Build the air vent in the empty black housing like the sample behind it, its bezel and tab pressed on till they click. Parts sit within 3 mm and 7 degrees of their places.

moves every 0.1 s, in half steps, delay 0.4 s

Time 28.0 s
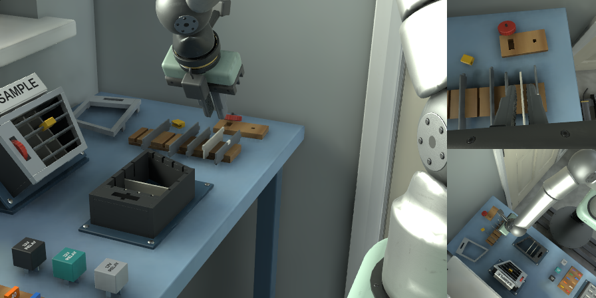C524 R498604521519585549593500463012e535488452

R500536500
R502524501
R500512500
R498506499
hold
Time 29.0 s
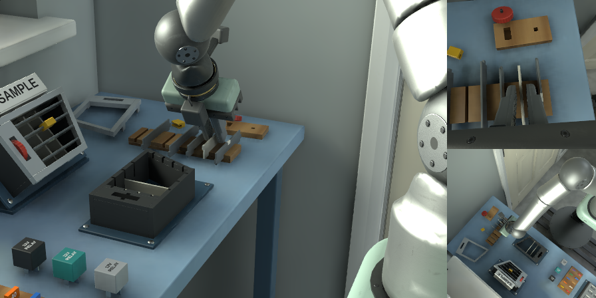C524 R498614521520584549593499463012e531494457

hold
hold
R500482500
R498460499500498500500
R497440491500492500500
R493434483500484500500
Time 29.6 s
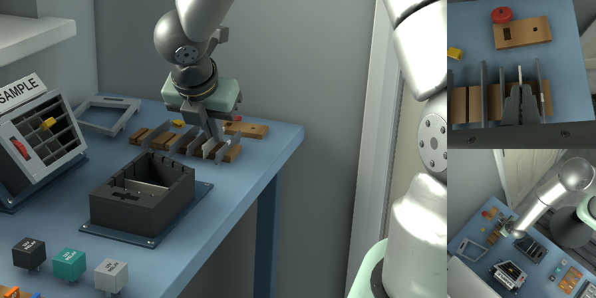C524 R498614521521584549592499462002e531494457

R486448471499476502500
R481472461499468502500
R479488460500464500500
R479496460500464500500e515482479
R477500458500464500500
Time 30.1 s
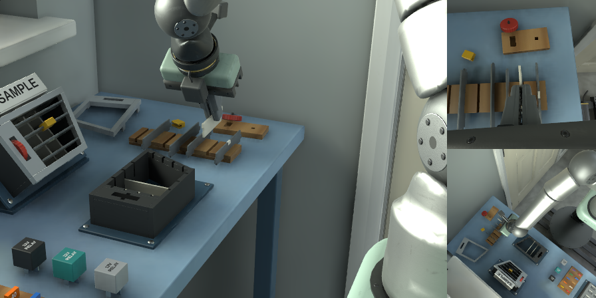C524 R497601518516584551596500470002e536484448

R479500458499464502500
R477500458498464501500
R479502458498464499500
R479500458500464500500
R479500458499464502500
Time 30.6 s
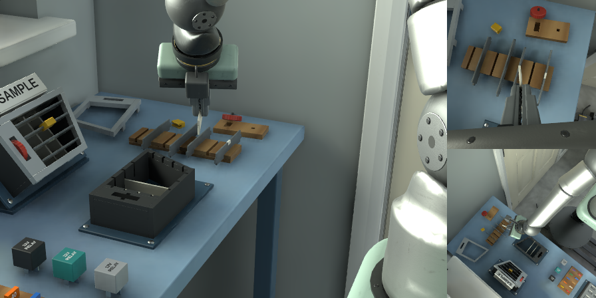C524 R491598507498584554600500504002e539479441

R479500460499464502500
R479502458499464502500
R477500458499464502500
R479500458500464500500
R479502458500464500500
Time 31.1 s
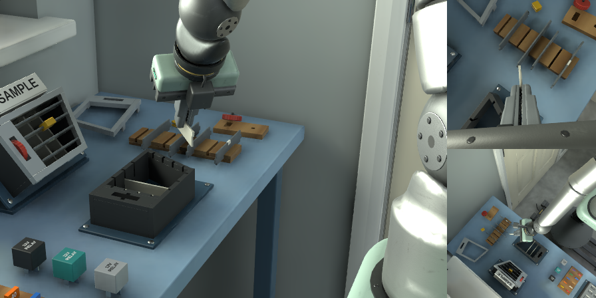C524 R485599495479585549592501539002e541475436

R479506460498464501500
R485514468498472501500
R487520479500482500500
R493514489500490500500
hold
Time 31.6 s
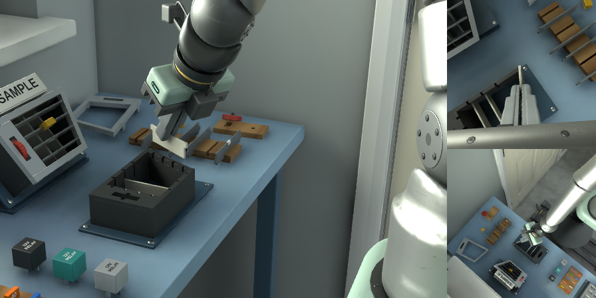C524 R479599484464584540576501565002e545474436

hold
hold
hold
hold
R500504500499500502500
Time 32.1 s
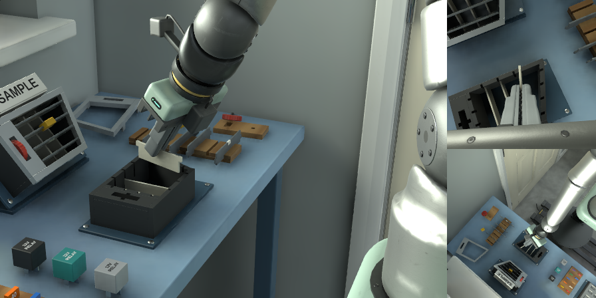C524 R477602479458585533564502577002e548477441

R499508502497498503500
R499510502497494503500
R498512499499484502500
R499512498500474500500
R498510499500470500500
R499510498499470502500
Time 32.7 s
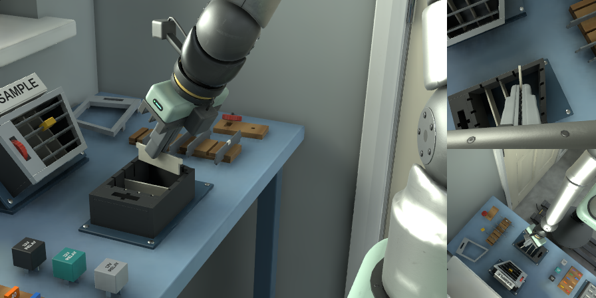C524 R477603479456584531563504578002e550479444

R499512498499476502500
R498512499500486500500
R500508500500492500500
R501506498
R501504498498500499500
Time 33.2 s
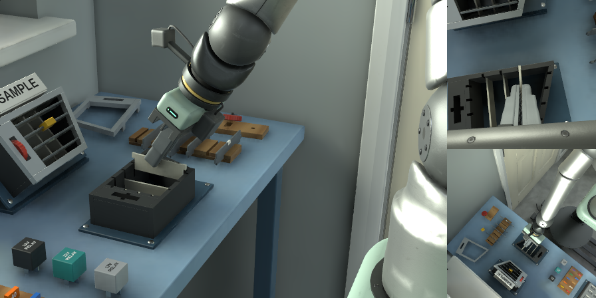C524 R476607479449584519541504591002e556484451

hold
R500502500
hold
R501502502
hold
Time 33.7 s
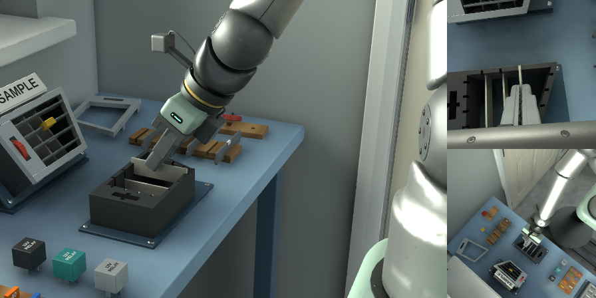C524 R476608479449584518538504592002e557485452

hold
R501504502
R501506502
R502510501
R500512500501500498500
R499512502502500499500
R500510500502500499500
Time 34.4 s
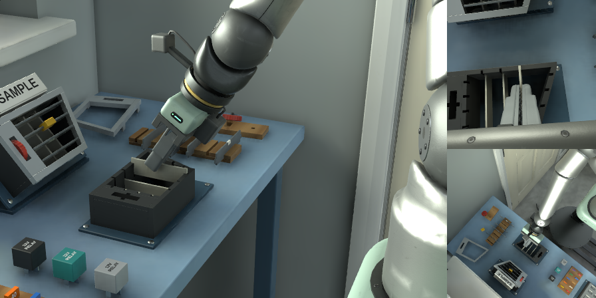C524 R476608479449584517538504593002e557485453

R500510500502500499500
R500510500504500499500
R500512500504500499500
R500510500502500499500
R500506500
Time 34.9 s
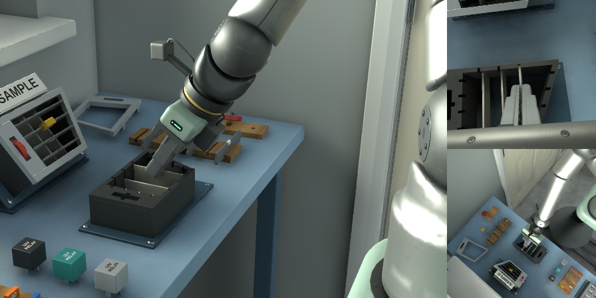C524 R476611479449584518538503593002e556487455

hold
hold
R500500500
hold
hold
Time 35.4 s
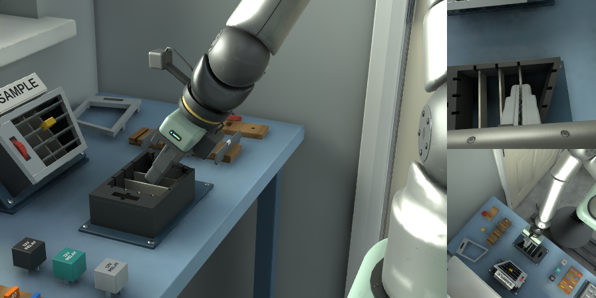C524 R476613479450584520538500593002e556489457

hold
R500500500500500500511
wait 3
R499494502
R499478502
R501458502500502500500
R503442505500508500500
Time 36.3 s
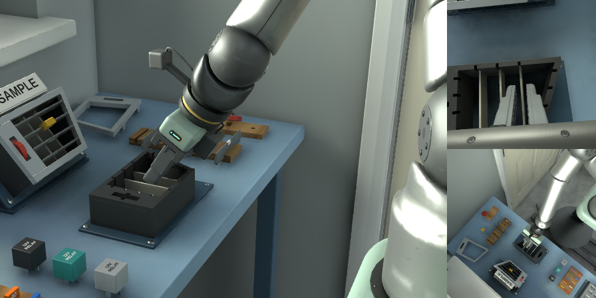C524 R476613479450584520538500593012e556489456

R506442514500516500500
R509464526500526500500
R510486534500534500500
R512498535502536501500
R512504535502536501500
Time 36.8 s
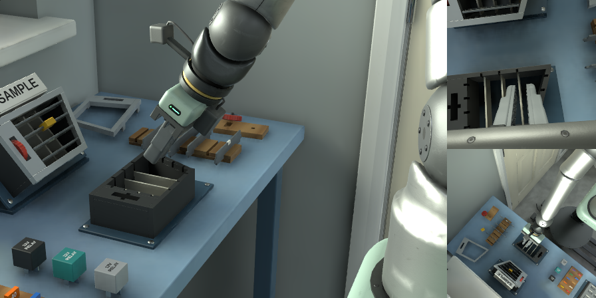C524 R477603480451584523542500591013e555481448

R514506536500536500500
R512504535500536500500
R512504535502538501500
R512506535502538501500
R514504536500536500500
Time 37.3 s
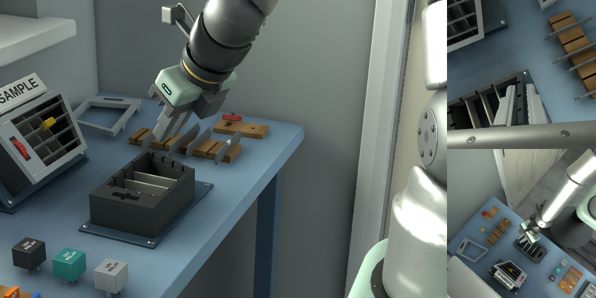C524 R480600489460584537569500573013e549477441

R514504536500536500500
R512504535502536499500
R512504535502536499500
R512504535502536501500
R514506536500536500500
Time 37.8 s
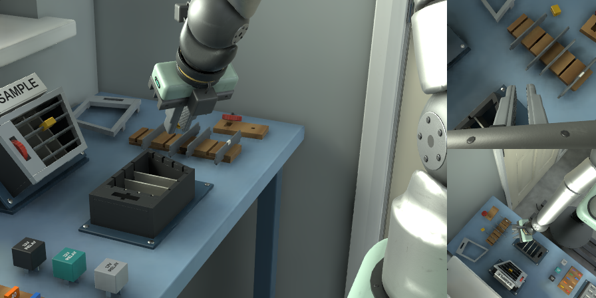C524 R484601499475584549590501544013e541478440

R512504535501536498500
R512504535502538499500
R512504535502538501500
R512504535500536500500
R512502535500536500500
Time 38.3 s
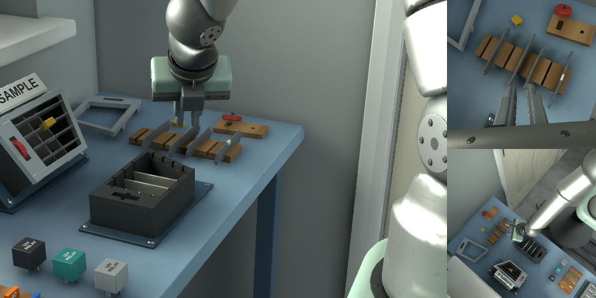C524 R487603509494583555599500510013e535481443

R513504533502534499500
R512504531502530499500
R508502523500524500500
hold
R499500502
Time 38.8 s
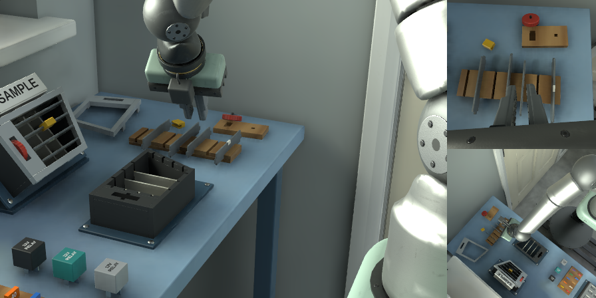C524 R491604519514583554597500475013e530487449

hold
hold
R500510500
R501522498
R499534498502498501500
R499540498
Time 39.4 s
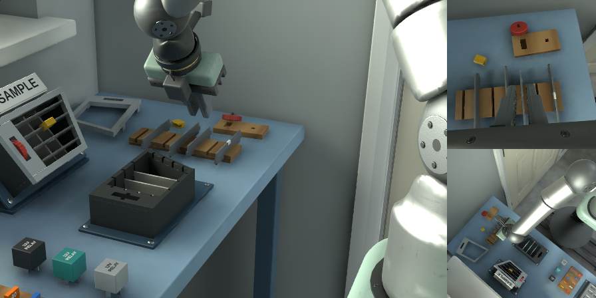C524 R492604523522583552592500462013e528491452

R500536500
R498524499
R498512499
R500506500
R502502501
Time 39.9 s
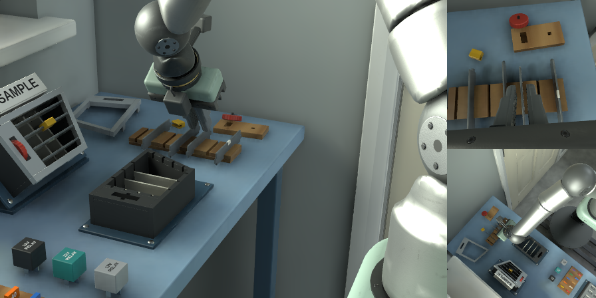C524 R492612522521582553593500463013e524495455

hold
R500500500500498500487
hold
hold
hold
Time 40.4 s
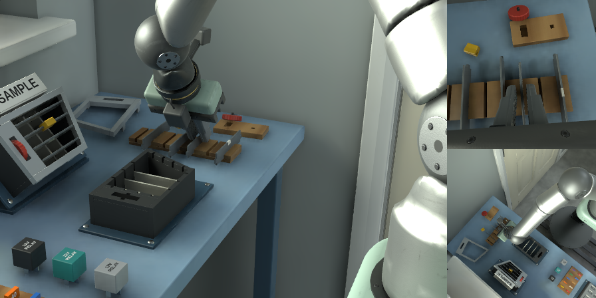C524 R492615522521582553593500463013e524496455

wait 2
R500482500
R501460498
R497438482
R493428462e524454461
R489448434501502498500
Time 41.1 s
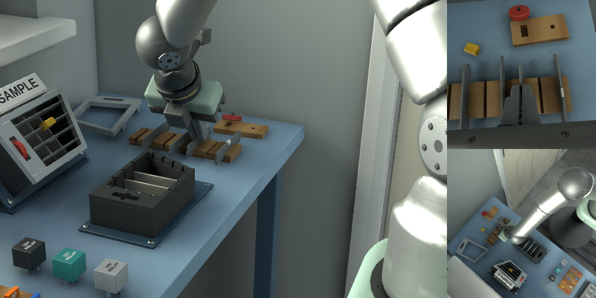C524 R492615522520582553593500464001e524496455

R485478410
R481496398
R483500397
R481500398
R481500398498502499500
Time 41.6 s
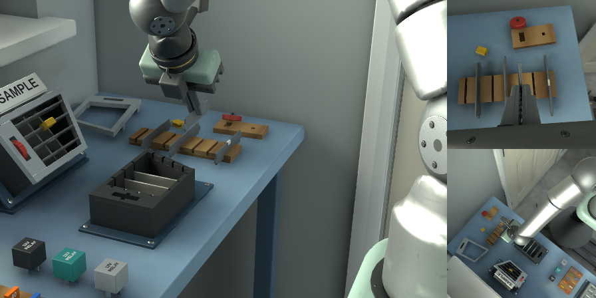C524 R490600511521582554593500463001e527484443

R482502401e486488469
R483506409e487494475
R490514436e483500487
R494518463e482506499
R496514484e489506503
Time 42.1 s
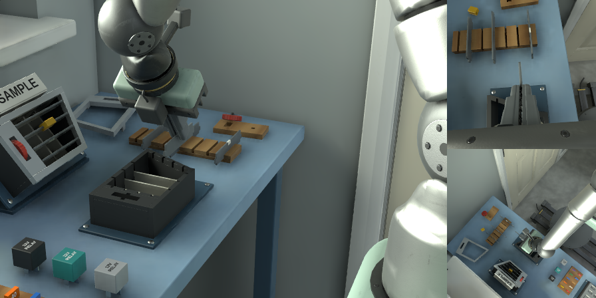C524 R485599482521582553593500463001e523479432

hold
hold
hold
R500502500501500502500
R499506498504502507500
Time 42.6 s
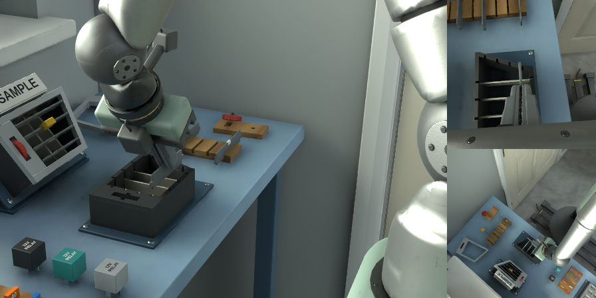C524 R482603470522582553593500462001e520479431

R499508496504500507500
R501506498
R502506499
R502506499
R502504499
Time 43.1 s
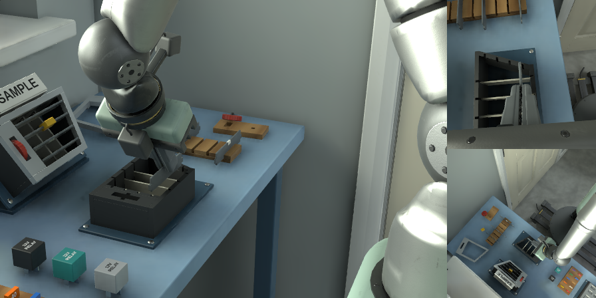C524 R482604469519582554592504462001e519479430

R502504499
hold
R502504499
hold
R502504499
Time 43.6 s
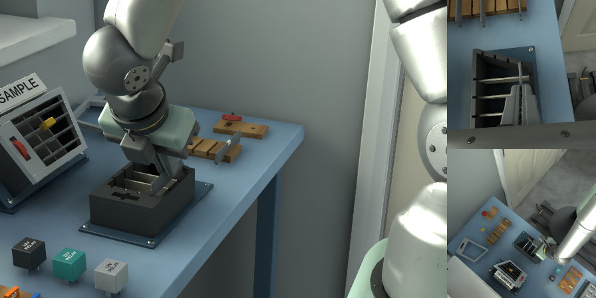C524 R483605469518582554592505462001e519480430

R504506499
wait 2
R502502499
hold
R502500501499502496500
R499500502500502492500
R499502502503500490500
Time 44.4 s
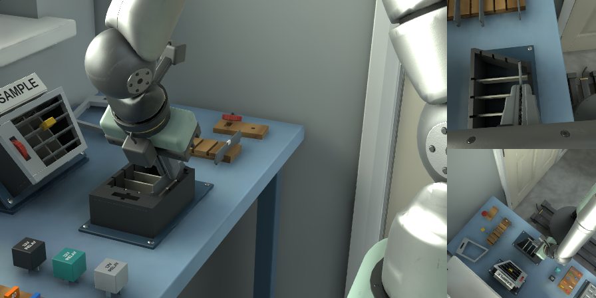C524 R483606469518582555593505462001e519480430

R498502499504500495500
R497502495502500499500
R499502496500500500500
R500506500495500503500
R499508502493500504500
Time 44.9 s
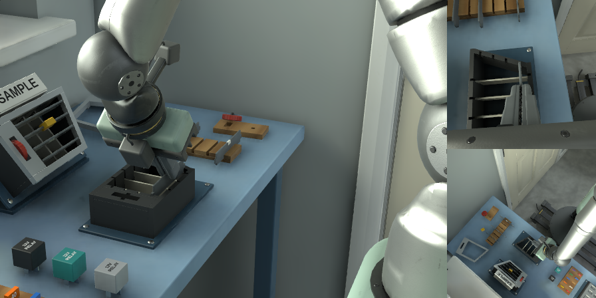C524 R483606469522580555592501462001e517481431

hold
hold
R500500500500500500500
hold
hold
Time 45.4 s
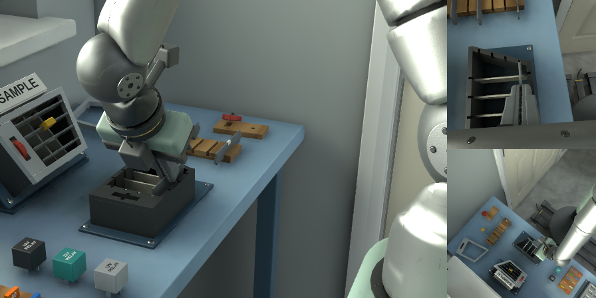C524 R483607469521582553592501462001e517481432

hold
R500500500500500500511
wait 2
R500488500
R500474500
R499462518
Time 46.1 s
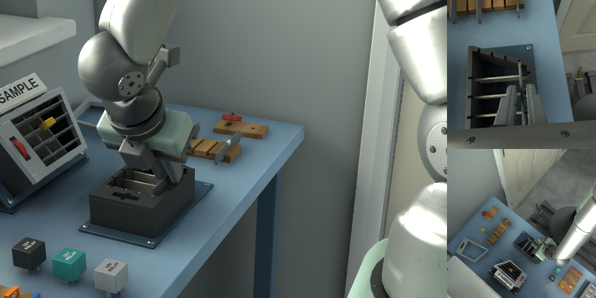C524 R483607469521582553592501462012e517481432

R494456542
R489474566
R487498584
R486512594
R484512593500498500500
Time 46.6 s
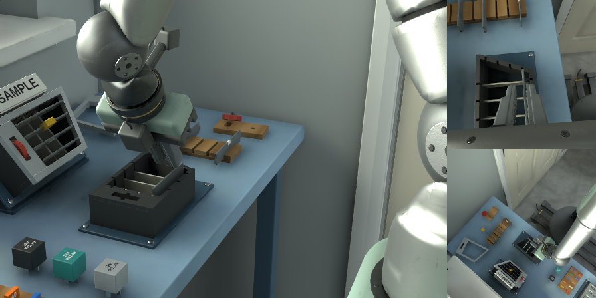C524 R483600472521582553592501462012e520479430

R485512592
R485512592e498536549
R484512593e499540552
R484512593500498500500
R486510590
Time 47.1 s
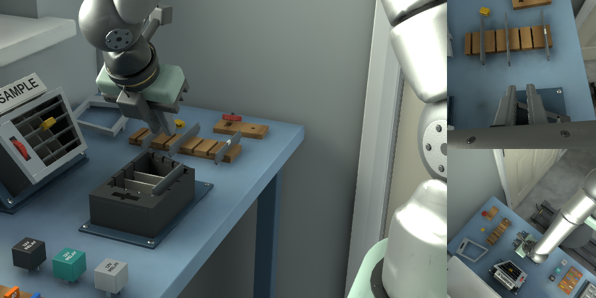C524 R479600496522582553593500462012e521483438

R487510584
R491508564
R494504542
R496500520
R498502506
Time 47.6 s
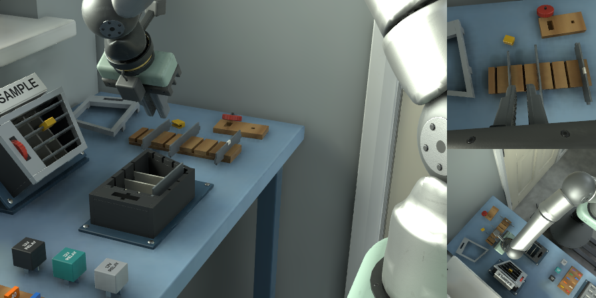C524 R475603521521582553593500463012e520495452

hold
R500500500
hold
R500508500
R500518500
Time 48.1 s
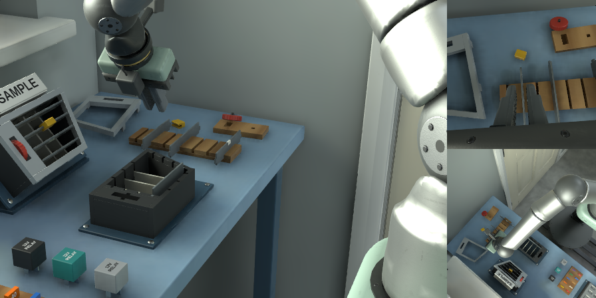C524 R474605529521582553593500463012e519500457

R500532500
R500542500
R498538499
R500526500500498500500
R500516500
R500508500
